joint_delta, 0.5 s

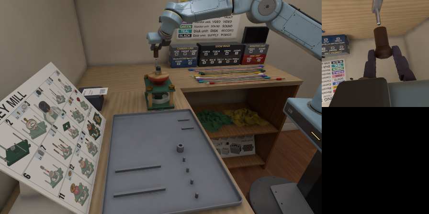R joints 12 56 9 47 -64 66 -130, 803 -208 253, 36 -55 -76, 84 54 1, 30. Torso joints 581. Camera 710 713 451, 8 -86 -50, -100 -9 0

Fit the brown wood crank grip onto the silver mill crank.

R512518521459527545435497
